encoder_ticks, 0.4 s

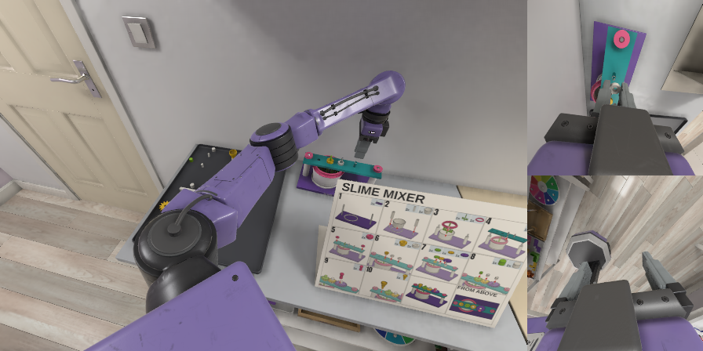R joints 170 -19 -34 129 44 -65 -31, 348 -377 239, 0 0 -100, 0 -100 0, 94. L joints 82 35 117 45 -66 -126 2, 653 382 168, -1 0 -100, -75 -66 1, 19. Torso joints 690. Base. Head 58 46. Camera 94 67 647, 37 59 -72, 85 -53 0
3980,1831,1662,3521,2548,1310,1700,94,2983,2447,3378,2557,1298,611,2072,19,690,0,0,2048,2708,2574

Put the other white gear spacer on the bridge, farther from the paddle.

3978,1834,1661,3520,2548,1309,1699,94,2971,2442,3372,2550,1274,651,2040,8,690,0,0,2048,2707,2575
